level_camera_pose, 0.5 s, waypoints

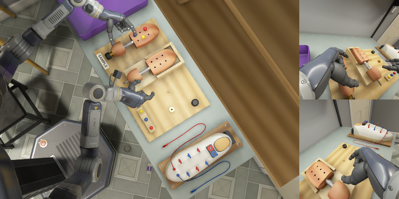R -5 1210 251, 44 72 54, 75 3 -66, 39, tips 15 10 124, 15 84 125, 6 44 74, -10 41 66, -21 39 60. L -94 1197 460, 33 58 -75, -92 0 -40, 59, tips 15 3 124, 15 -97 125, 6 -44 74, -10 -40 66, -21 -39 60. Base. Camera 1329, 1 99 16, 100 -1 0
R499802313544572554575503434039t500500500i500500500m500500500r500500500l500500500 L477799365533558425408500460059t500500500i500500500m500500500r500500500l500500500 B500500500

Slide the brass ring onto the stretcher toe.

R527817290511571570599500485035t500501500i501498500r500500499l501501500 L476799365533558425408500460059
